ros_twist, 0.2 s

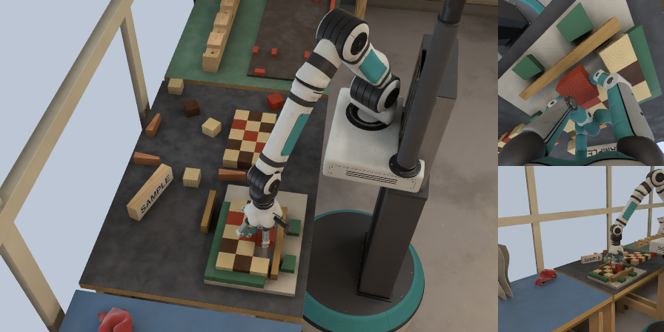R 300 395 97, 0 0 -100, 100 8 0, 39, tips 0 28 100, 32 -9 151, 16 22 109, -16 22 109, -30 -8 150. Base. Camera 96 1303 1467, 17 -63 -76, -97 -25 -1

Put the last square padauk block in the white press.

twist: {linear: {x: 0.005, y: 0.001, z: -0.090}, angular: {x: -0.01, y: 0.00, z: -0.05}}
gripper: {position: 0.039}
thumb: {thumb_x: 0.000, thumb_y: 0.000, thumb_z: 0.000}
index: {index_x: 0.000, index_y: 0.000, index_z: 0.000}
middle: {middle_x: 0.000, middle_y: 0.000, middle_z: 0.000}
ring: {ring_x: 0.000, ring_y: 0.000, ring_z: 0.000}
little: {little_x: 0.000, little_y: 0.000, little_z: 0.000}
cmd_vel: {linear: {x: 0.000, y: 0.000}, angular: {z: 0.00}}
